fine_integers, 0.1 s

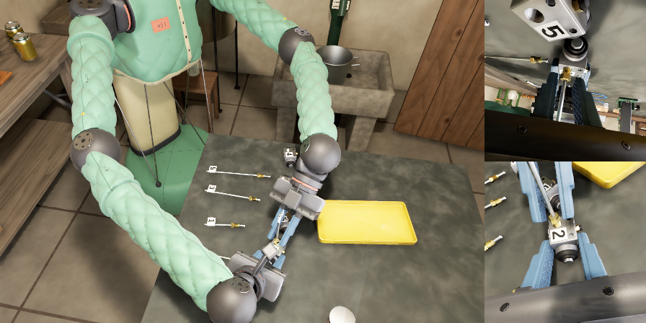R 989 -408 26, -21 81 -54, 97 24 0, 32. L 977 -376 58, 10 -74 -67, 99 13 0, 20. Camera 1232 -762 786, -47 50 -73, 72 69 0
98852,-40753,2618,-13818,-17705,-7489,3166,97730,-37640,5781,15941,18206,-7098,1999

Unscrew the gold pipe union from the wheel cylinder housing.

98882,-40658,2495,-13834,-17750,-7484,92,97688,-37748,5686,17481,17023,-7795,1999
